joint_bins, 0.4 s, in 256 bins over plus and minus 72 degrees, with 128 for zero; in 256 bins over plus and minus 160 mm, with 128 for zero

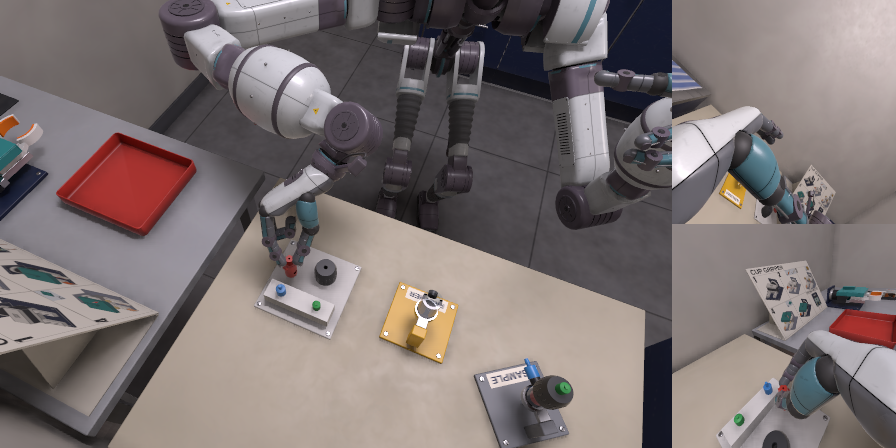R joints 129 63 -88 122 42 -101 148, 776 -350 85, 60 9 -79, 15 -99 0, 0, tips 21 44 153, 24 72 155, 9 55 82. L joints 80 16 9 133 66 -85 86, 629 113 362, 8 -100 -5, -99 -8 -6, 119, tips 21 13 152, 30 -130 154, 6 -130 154. Torso joints 269. Camera 1098 -239 744, -52 -5 -85, -12 99 2

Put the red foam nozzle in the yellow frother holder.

138 130 134 127 140 141 104 0 128 128 128 128 128 128 128 129 126 128 128 128 128 128 128 128 255 128 128 128 128 128 128 128 128 128 129
